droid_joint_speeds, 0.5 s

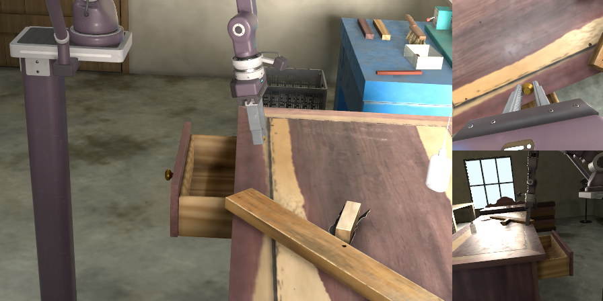R joints 11 54 0 115 6 -1 -6, 501 -126 813, 21 -4 -98, -19 -98 0, 28. Camera 450 -1676 1517, -1 90 -43, 100 3 4

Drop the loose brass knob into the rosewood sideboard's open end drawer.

[-0.28, 0.05, 0.17, 0.67, 0.18, -0.71, -0.10, 1.00]
